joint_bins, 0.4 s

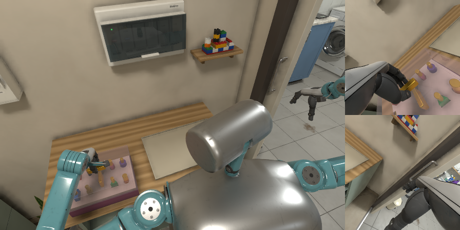R joints 134 96 -74 115 95 -98 20, 398 -463 256, 0 0 -100, 100 0 0, 96, tips 15 -12 123, 21 106 124, 4 106 125. L joints 134 116 -87 137 84 -86 29, 358 452 152, 2 0 -100, -99 -15 -3, 15, tips 15 -32 124, 24 -62 125, 7 -63 125. Torso joints 176. Base. Camera -146 208 826, 74 -12 -66, -19 -98 -3

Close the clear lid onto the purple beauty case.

128 128 128 128 128 128 128 255 128 128 128 128 128 128 128 128 128 128 128 128 128 128 128 128 88 128 136 128 128 122 128 128 122 128 128 128 128 128
